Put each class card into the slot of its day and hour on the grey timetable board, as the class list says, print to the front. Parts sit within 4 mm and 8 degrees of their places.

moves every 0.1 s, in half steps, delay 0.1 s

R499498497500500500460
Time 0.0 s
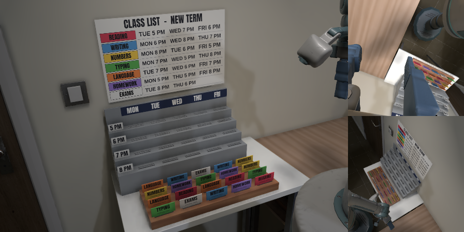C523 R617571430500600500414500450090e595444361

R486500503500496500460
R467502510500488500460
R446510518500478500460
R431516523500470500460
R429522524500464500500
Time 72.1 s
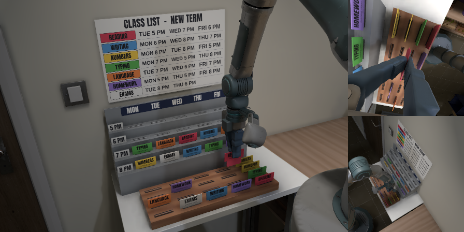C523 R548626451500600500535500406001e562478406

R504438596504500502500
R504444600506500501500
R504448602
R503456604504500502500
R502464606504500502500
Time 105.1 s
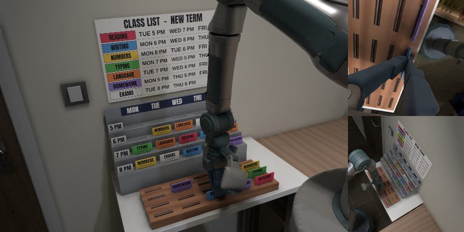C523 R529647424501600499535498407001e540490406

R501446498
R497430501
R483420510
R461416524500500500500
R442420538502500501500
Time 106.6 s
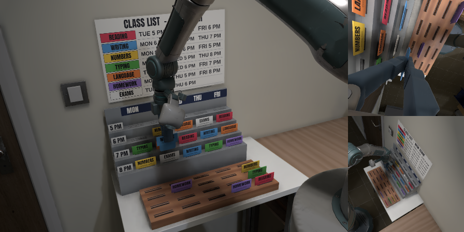C523 R488609452500600501535501406001e533482395

R416484564503500503500
R421490562504500502500
R431496557
R450502546504500502500
R469504532503500503500
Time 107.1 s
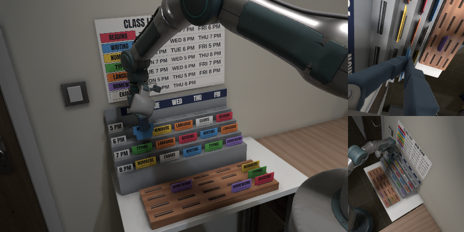C523 R466606468500600503535502406001e523502401

R486504518
hold
hold
hold
hold
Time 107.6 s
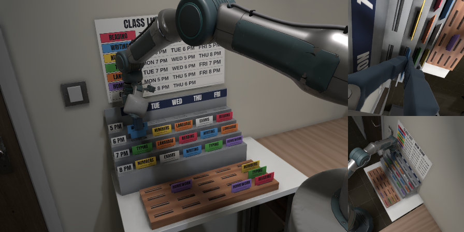C523 R462607473499600504535504407001e521509403

hold
hold
R505498498
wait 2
R503496497
R503498497
R503504497
R503512497
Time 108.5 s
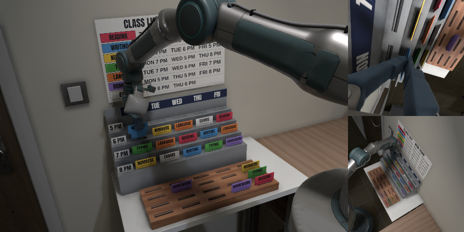C523 R462608473499600504535504407001e521509403

R503516499
R503518499
R503520499
R503522497
R503516497
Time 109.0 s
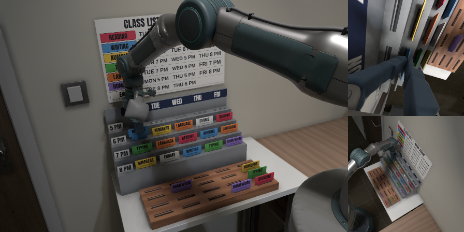C523 R462612473499600504535504406001e521512403

hold
hold
hold
R503500497500500500510
R502498494500500500503
hold
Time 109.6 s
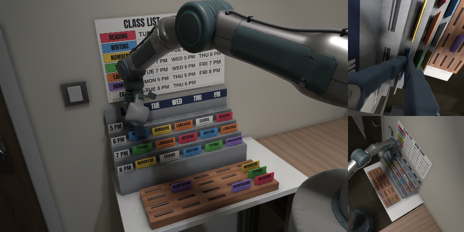C523 R462614473499600504535504406001e521513404

R503496493
R503486499
R503466499
R509456493
R520460480
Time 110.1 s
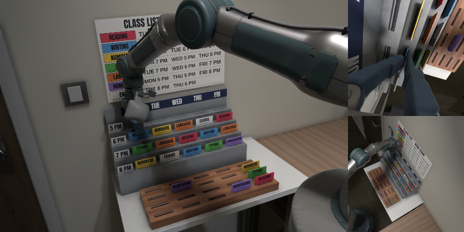C523 R462610473499600504535504406008e521511403

R541482461
R560504441498498499500
R576526426
R580540421496500498500
R581548424
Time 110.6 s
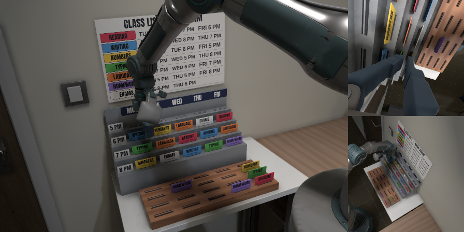C523 R475611460499600504536504407008e526493398

R578554425494500498500
R576560426494500498500
R573566427494500498500
R567572435
R560580443496500498500
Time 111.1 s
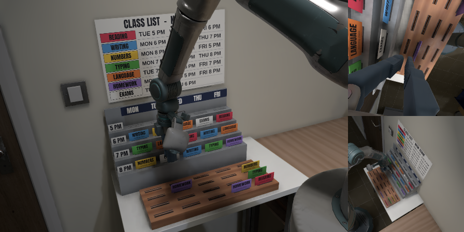C523 R494627441500600501535501406008e530486396

R544580460
R522572479
R507556494
R502542501
R500526504
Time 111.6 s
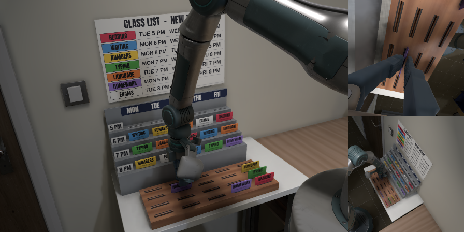C523 R501645435501600499535499406008e528495401

hold
hold
hold
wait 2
R500498500
hold
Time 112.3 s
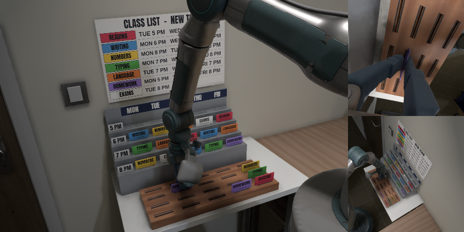C523 R501647435501600499535499406008e528498402

hold
R501496498
hold
R501496498500500500492
hold
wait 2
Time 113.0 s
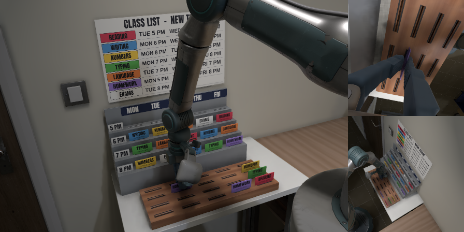C523 R500647435501600499535499406002e527498402

R503494499
R503478499
R501456498
R497430503
R489416510502500501500
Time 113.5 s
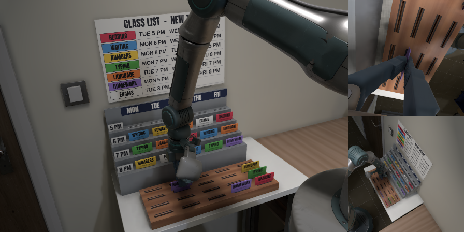C523 R500643436501600499535499406001e528494401

R475408528504500502500
R460408542506500502500
R448410554507500503500
R441416560510500502500
R439422565512500503500
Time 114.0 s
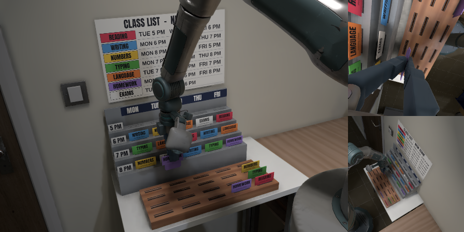C523 R492621444499600503535503407001e532483395

R436426568511500505500
R435432570511500505500
R433436573511500505500
R430444576511500505500
R431454579511500505500
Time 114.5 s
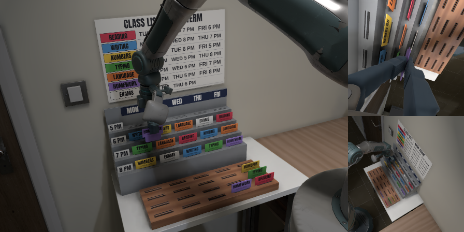C523 R475604461496599512535512407001e529485394

R437470575509500504500
R445484567507500503500
R461498549506500502500
R478506530
R494506513
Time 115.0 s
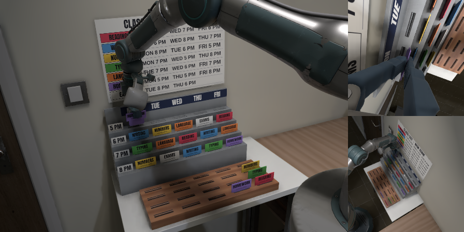C523 R460597479495598517535518408001e523501400

R501500503
hold
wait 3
R505498498
hold
hold
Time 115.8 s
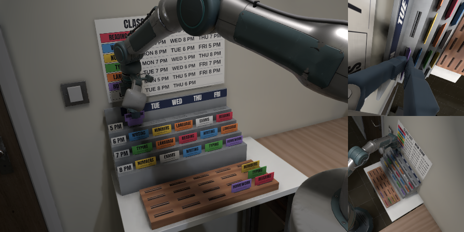C523 R459599481494598518535519408001e522504401

hold
R501504498
R500510500
R501512498502500501500
R503508499
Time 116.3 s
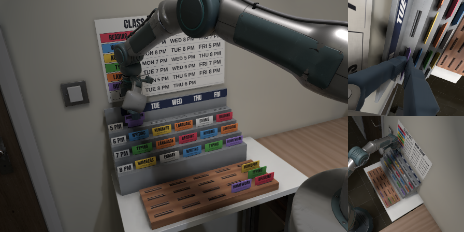C523 R458600482494598518535519408001e522505401

R503506499
R503508499
hold
R503502499
hold
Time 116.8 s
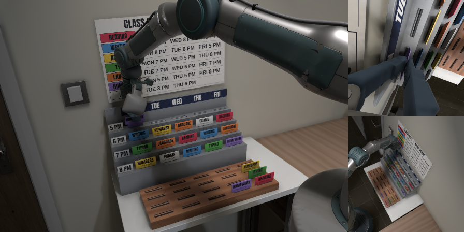C523 R458602482494598519534520408001e522506402

hold
R503500497500498500510
R503500497500498500503
R503498497
R503492497
R503486499
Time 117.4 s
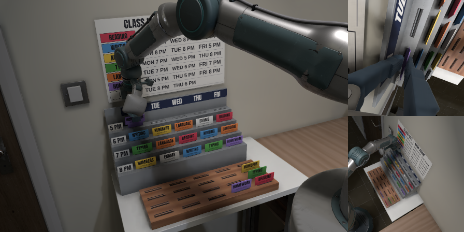C523 R458602482494598519535520408008e522506402

hold
hold
hold
hold
hold
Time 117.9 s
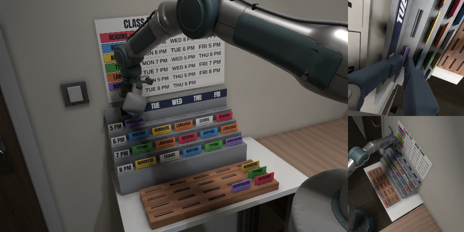C523 R458601482494598519535520408008e522506401

hold
hold
R503496497
hold
hold
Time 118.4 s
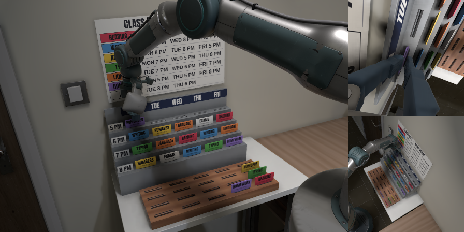C523 R458601482494598519535520408008e522506401

hold
hold
R511484496
R521476492
R547478481497500501500
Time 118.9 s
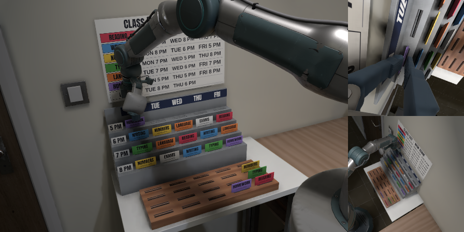C523 R459601482494598519535520408008e522505401

R576492472
R600504465496500498500
R609512460494500498500
R612518457494500498500
R610522458494500498500
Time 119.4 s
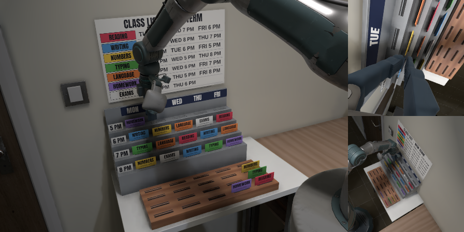C523 R477600475494598517535518408008e532487398

R610524458493500497500
R610526458493502497500
R610528458493502497500
R608530457493500497500
R608530457493500497500
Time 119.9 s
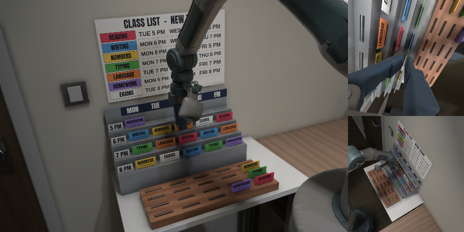C523 R505606464495599512535513407008e544476397

R607532459493500497500
R607534459493500495500
R605536459493500495500
R603536458493500497500
R603538458493500497500
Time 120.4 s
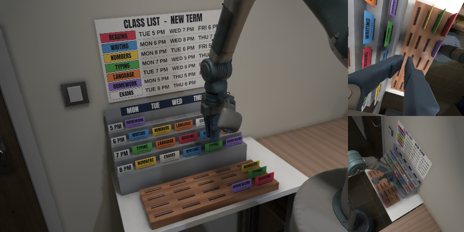C523 R532615454498600506535507407008e555473399

R603540460494500498500
R603544460495500496500
R600548461495500496500
R596554461495500496500
R584558467496500498500
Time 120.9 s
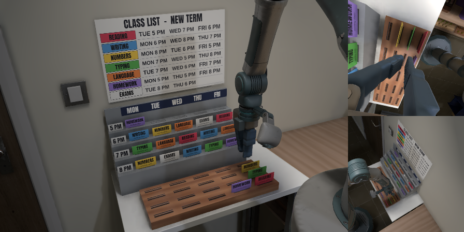C523 R559627444499600501536502407008e568475405

R569562471496500498500
R542560483
R517556492
R500544500
R497532503
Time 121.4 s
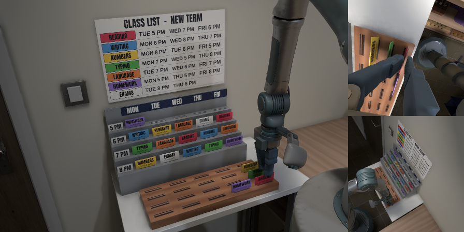C523 R573642439500600499536499407008e576486414

R497516501
hold
hold
hold
hold
R498498499
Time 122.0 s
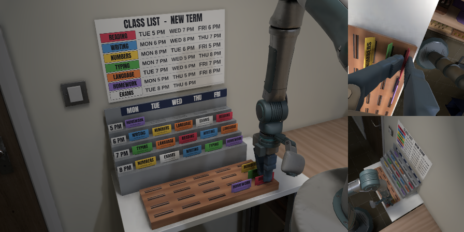C523 R573647440500600499536499407008e576490417

R496498498
hold
R497498497
hold
hold
R499498497500500500492
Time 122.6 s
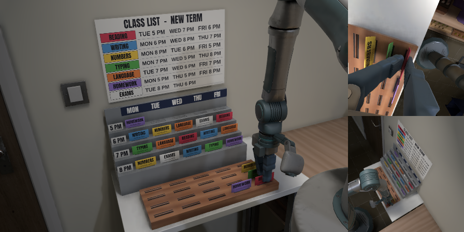C523 R572647440500600499536499407008e575490417

hold
hold
hold
R501494498
R499476497
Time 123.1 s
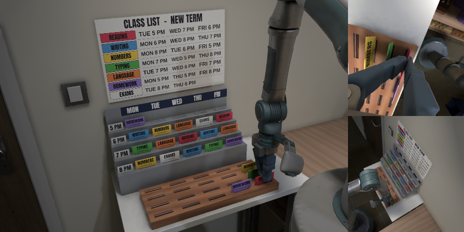C523 R572647440500600499536499407001e575490417

R499456497
R492436499
R482426505
R457422518502500501500
R433422530504500502500
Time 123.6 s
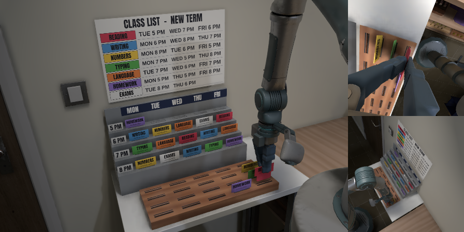C523 R571636440500600499536499407001e575481411

R415428539506500502500
R407434543506500502500
R407440544507500503500
R404444545507500503500
R401446547507500503500
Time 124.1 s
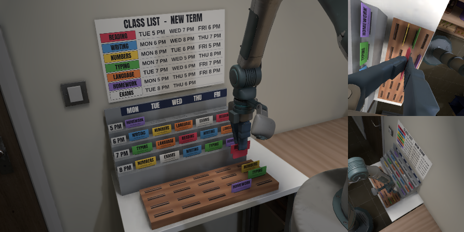C523 R550619451499600503535503407001e564472402

R401450547507500503500
R400452548509500504500
R400456548509500504500
R400458550509500504500
R400460550507500505500
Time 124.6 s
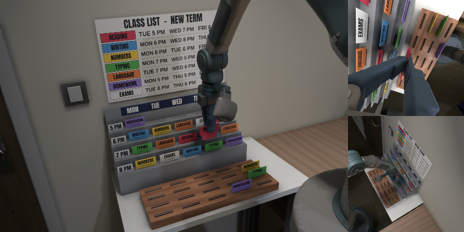C523 R525607463498599510535510407001e554472398

R399462552507500505500
R399466552507500503500
R397472556509500504500
R399476556507500503500
R407486553506500502500
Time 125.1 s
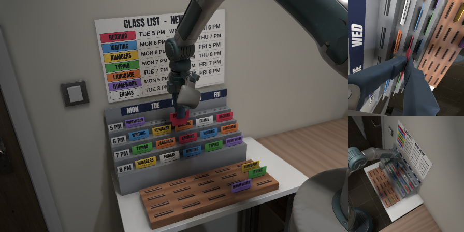C523 R499598477495599515535516408001e543480400

R420496548506500502500
R445504537
R468506523
R487504510
hold
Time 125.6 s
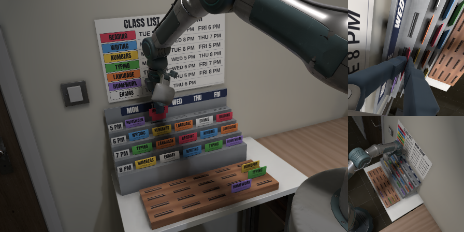C523 R481598489494598518534519408001e534495405

R503498499
hold
hold
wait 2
R505498498
hold
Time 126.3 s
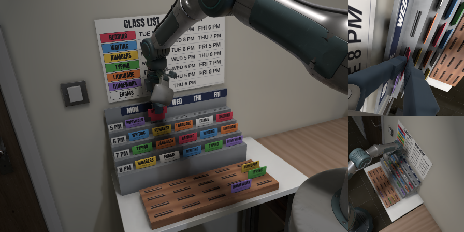C523 R480598489494598518534519408001e533496405

hold
hold
R501502498
R501508498502500501500
R503512499
R503510499
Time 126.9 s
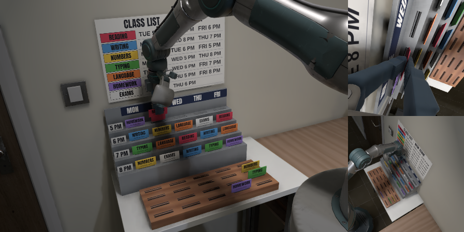C523 R480599489494598519534519408001e533496405

R503508499
R500508500
hold
hold
hold
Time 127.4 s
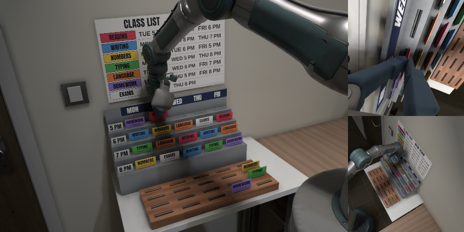C523 R480602490494598519534520408001e533498406

R502500496500498500510
R502500496500498500503
R502496496
R503490499
R501488503
hold
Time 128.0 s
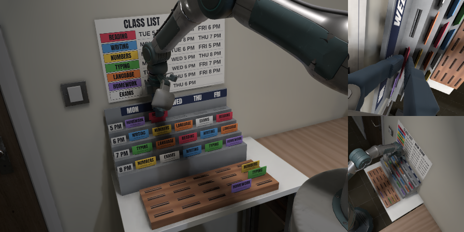C523 R480601489494598519535520408008e533497405

hold
hold
hold
hold
hold
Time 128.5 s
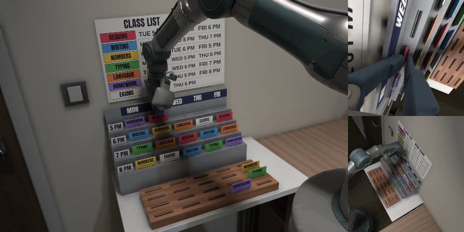C523 R480601490494598519535520408008e533497405

R506486496
R517476490
R544478478497500501500
R573494466496500500500
R594510458494500498500
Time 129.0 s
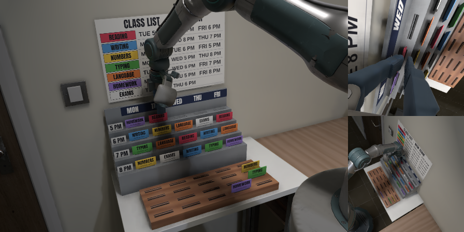C523 R484598488494598519535520408008e536492404

R603520453494500498500
R607528450493500497500
R607532449493500497500
R605536450493500497500
R602536451493500497500
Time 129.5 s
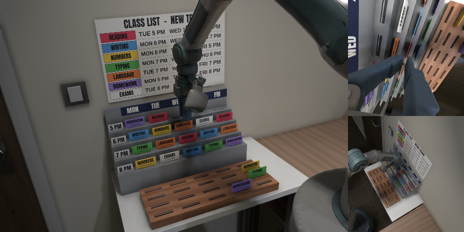C523 R509604476495599514535515408008e547479401

R602538451491500496500
R602540451491502496500
R602544451491502496500
R600546452491500496500
R600548452493500497500
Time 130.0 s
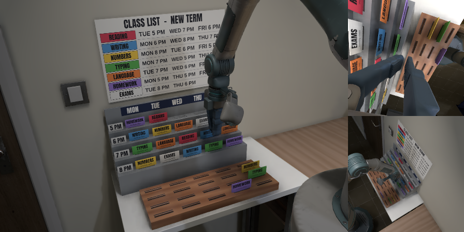C523 R536614464497600507535508407008e558476403

R597550453493500495500
R594554454493500495500
R591560457493500497500
R580566461494500498500
R567570466
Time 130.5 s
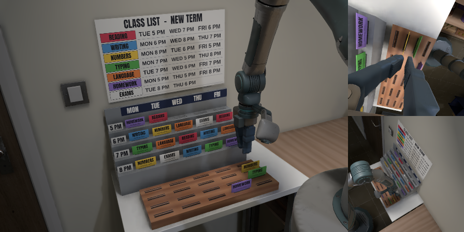C523 R560628453499600501535501406008e569479409

R539566480499500497500
R515560491
R500546500499500497500
R497534503
R497516501
